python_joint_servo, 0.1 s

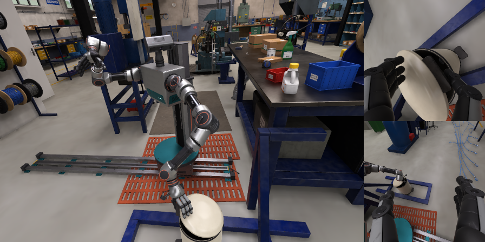R joints 87 25 -35 122 87 -89 122, 507 -17 1115, 35 75 -56, 89 -45 -4, 126, tips 0 -75 145, 23 74 147, 0 74 147, -23 74 147. L joints 43 74 -83 86 -142 62 -47, 401 662 434, 10 56 -82, 11 -83 -55, 84, tips 0 52 145, 23 -50 146, 0 -50 147, -23 -50 146. Torso joints 445. Base. Camera 701 1188 1327, -49 -73 -49, -80 59 -8
right.servo_j([1.518, 0.428, -0.602, 2.125, 1.525, -1.561, 2.136])
right.gripper.move(0.126)
right.move_thumb(0.000, -0.075, 0.145)
right.move_index(0.023, 0.074, 0.147)
right.move_middle(0.000, 0.074, 0.147)
right.move_ring(-0.023, 0.074, 0.147)
left.servo_j([0.758, 1.295, -1.454, 1.506, -2.470, 1.074, -0.825])
left.gripper.move(0.084)
left.move_thumb(0.000, 0.052, 0.145)
left.move_index(0.023, -0.050, 0.146)
left.move_middle(0.000, -0.050, 0.147)
left.move_ring(-0.023, -0.050, 0.146)
torso.move(0.445)
base.move(0.000, 0.000, 0.000)

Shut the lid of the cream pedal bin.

right.servo_j([1.517, 0.429, -0.601, 2.126, 1.525, -1.560, 2.136])
left.servo_j([0.740, 1.187, -1.473, 1.397, -2.524, 1.072, -0.877])
left.move_thumb(0.000, 0.051, 0.145)
left.move_ring(-0.023, -0.049, 0.146)
